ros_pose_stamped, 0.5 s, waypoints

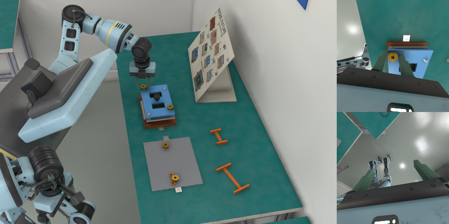R 328 -281 347, 0 0 -100, 0 -100 0, 110. L 254 565 87, 0 0 -100, 97 25 0, 36. Base. Camera 785 -789 1337, -21 68 -70, 96 29 0
right_pose: {position: {x: 0.3282, y: -0.2807, z: 0.3471}, orientation: {x: 1.000, y: 0.000, z: 0.000, w: 0.000}}
right_gripper: {position: 0.1100}
left_pose: {position: {x: 0.2539, y: 0.5651, z: 0.0870}, orientation: {x: -0.612, y: -0.791, z: 0.002, w: 0.001}}
left_gripper: {position: 0.0360}
base: {forward: 0.0000, left: 0.0000, turn_left: 0.000}

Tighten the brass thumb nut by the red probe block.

right_pose: {position: {x: 0.3283, y: -0.2808, z: 0.3470}, orientation: {x: 1.000, y: 0.000, z: 0.000, w: 0.000}}
left_pose: {position: {x: 0.2545, y: 0.5647, z: 0.0869}, orientation: {x: -0.290, y: -0.957, z: 0.003, w: 0.001}}
base: {forward: -0.0001, left: -0.0004, turn_left: -0.001}
